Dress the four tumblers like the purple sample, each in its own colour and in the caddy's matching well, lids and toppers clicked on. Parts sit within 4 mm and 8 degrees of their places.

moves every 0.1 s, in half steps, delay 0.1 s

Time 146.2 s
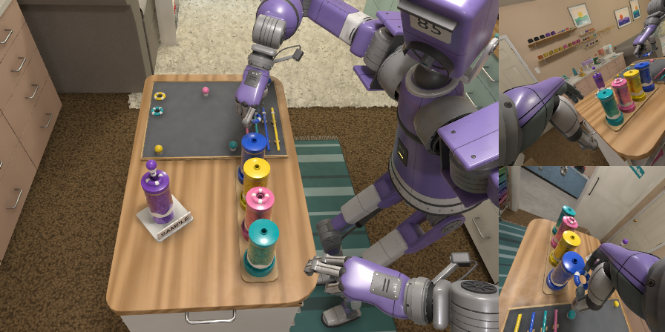C550 R507669427500600501457501410021t516522606i517571607m506544566r490541559e539628520 L542657318471591530589537472085t515504624i524403625m507403625r490460566e649619300

R499498434
R500500457500504500500
R500502478500502500500
hold
hold
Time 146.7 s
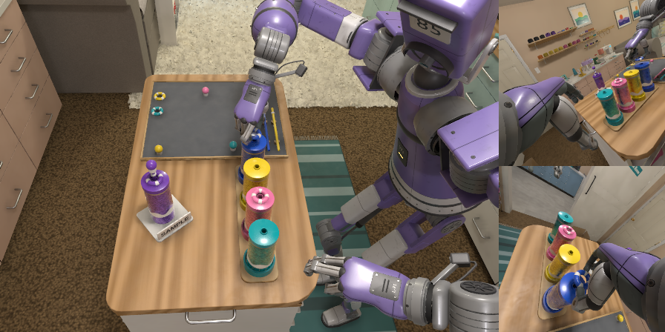C550 R507668417500600500454500411021t516522606i517571607m506544566r490541559e532627512 L542657318471591531588537472085t515504624i524403625m507403625r490460566e649619300

hold
hold
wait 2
R502514504
R504528508
R503532507
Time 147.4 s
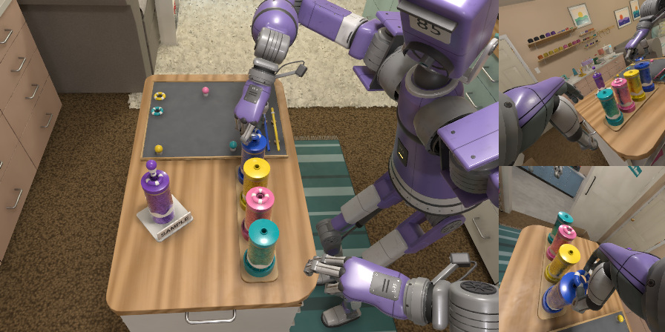C550 R507670417500600500455500411021t516522606i517571607m506544566r490541559e532628513 L542657318471591531588538472085t515504624i524403625m507403625r490460566e649619300

R502524504
R502514501
hold
hold
hold
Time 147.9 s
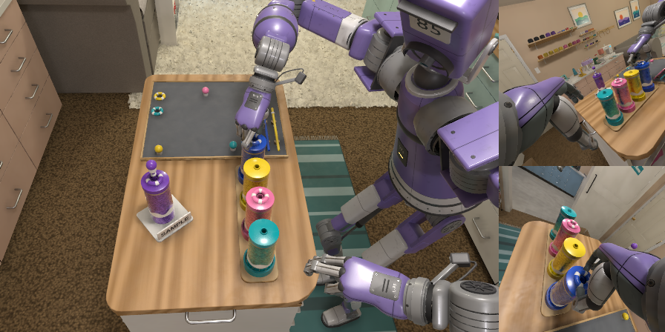C550 R508675418500600500454500411021t516522606i517571607m506544566r490541559e533630513 L542657319471591531588538472085t515504624i524403625m507403625r490460566e649619300

Rt500501500i500498500
Rt501500500i500499500
Rt500499500i500501500
Rt500498500i500502500
Rt499497500i500502500
Rt499497500i500503500
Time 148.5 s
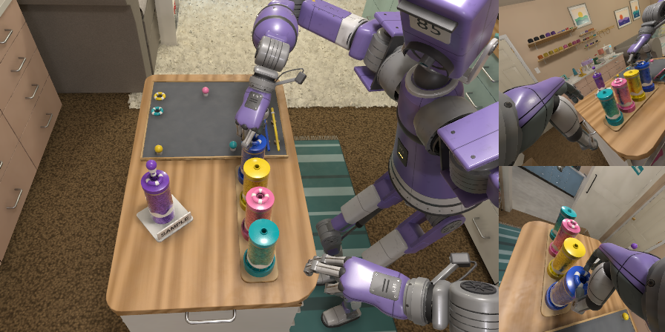C550 R508675418500600500454500411025t516519607i517574608m506544566r490541559e533630513 L542657319471591531588538472085t515504624i524403625m507403625r490460566e649619300

Rt499497500i499504500m500500502r500499502
Rt500498500m500500505r500499504
Rm500500506r500499505
Rm500500505r500500504
R500486500
